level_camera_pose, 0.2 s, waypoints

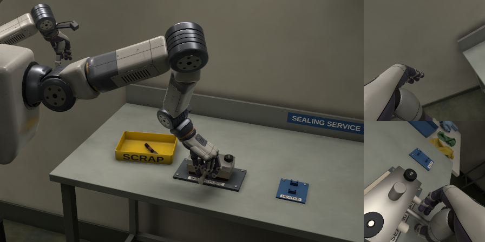R 93 829 1310, 0 100 2, 96 0 -29, 24, tips 15 27 125, 24 67 126, 7 66 125, -10 41 63, -22 39 57. L -428 637 1753, 0 100 0, -14 0 -99, 96, tips 15 12 123, 21 -106 124, 4 -106 125, -13 -107 122, -28 -104 102. Base. Camera 888, 1 45 90, 100 -3 0
R523707578500600502596500471024t500500500i500500500m500500500r500500500l500500500 L393659688500600500486500401096t500500500i500500500m500500500r500500500l500500500 B500500500

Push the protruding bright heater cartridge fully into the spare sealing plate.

R522708573500600502596500471024r500500501l500500502
